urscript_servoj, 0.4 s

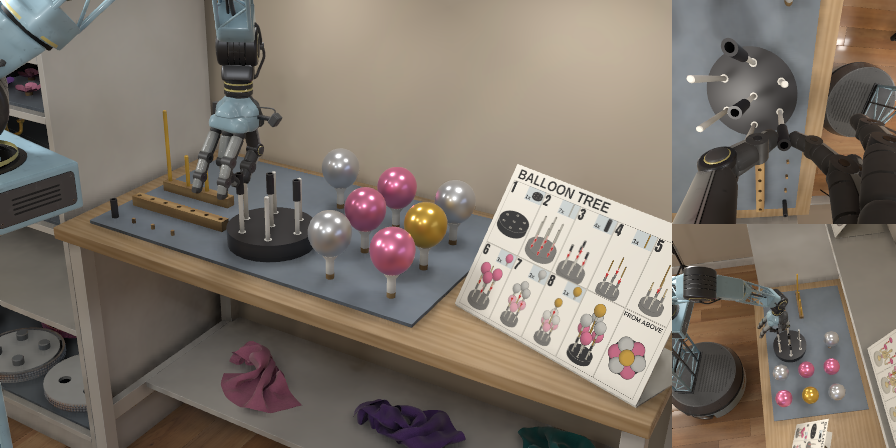R joints 28 47 40 114 -48 41 -147, 634 25 182, -7 -2 -100, -98 -18 7, 10, tips 0 -19 175, 30 94 176, 0 15 177, -30 101 174. Torso joints 611. Camera -535 -1323 910, 67 61 -43, 68 -74 0
servoj([0.4954, 0.8233, 0.6977, 1.9936, -0.8306, 0.7233, -2.5711])
rq_move(238)
set_thumb([0.000, -0.019, 0.175])
set_index([0.030, 0.094, 0.176])
set_middle([0.000, 0.015, 0.177])
set_ring([-0.030, 0.101, 0.174])
set_torso([0.611])

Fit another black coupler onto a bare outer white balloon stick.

servoj([0.4809, 0.8449, 0.6764, 1.9913, -0.8518, 0.7034, -2.5560])
rq_move(255)
set_thumb([0.000, 0.001, 0.166])
set_middle([0.000, -0.015, 0.162])
set_ring([-0.030, 0.100, 0.174])
